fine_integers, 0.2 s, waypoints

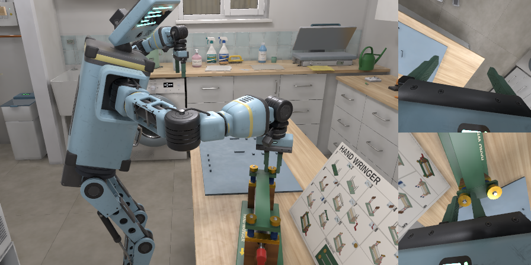R 461 -539 175, 0 0 -100, -83 56 0, 27. L 388 304 335, 0 0 -100, 0 100 0, 110. Base. Camera -57 -1338 689, 29 88 -38, 95 -32 -1
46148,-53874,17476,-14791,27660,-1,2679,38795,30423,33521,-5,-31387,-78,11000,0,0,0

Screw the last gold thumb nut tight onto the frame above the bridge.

46148,-53874,17476,-14675,27722,-1,3980,38769,30392,33536,-6,-31388,-79,11000,3,8,1
